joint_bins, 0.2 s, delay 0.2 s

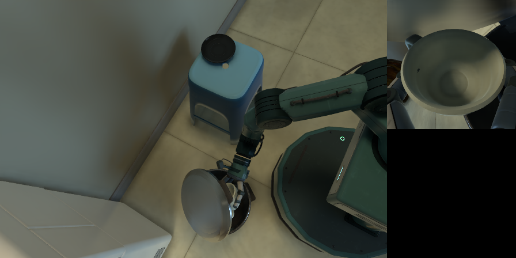R joints 26 -57 106 73 113 77 -40, 378 288 449, -12 97 -22, 67 -9 -74, 80, tips 0 -46 123, 10 50 124, -10 48 123. Torso joints 406. Camera 349 351 1357, 27 -23 -93, -86 -50 -12

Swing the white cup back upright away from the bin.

135 120 130 125 130 128 88 157 128 128 128 128 128 128 128 128 128 128
